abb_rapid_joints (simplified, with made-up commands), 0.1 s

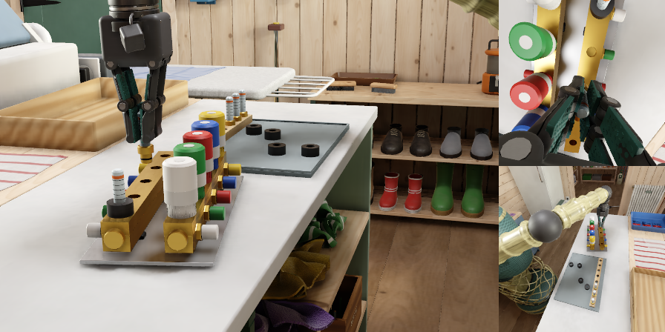R joints 118 -1 70 72 -56 -81 -22, 758 248 133, -2 0 -100, 100 -5 -2, 8. Torso joints 501. Camera 471 1144 350, 15 -95 -28, -99 -15 -2
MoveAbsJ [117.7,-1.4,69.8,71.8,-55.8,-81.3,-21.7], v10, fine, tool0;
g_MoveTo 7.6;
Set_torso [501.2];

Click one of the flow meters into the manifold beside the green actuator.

MoveAbsJ [116.3,-5.1,70.5,67.8,-56.6,-81.4,-24.7], v300, fine, tool0;
g_MoveTo 0.2;
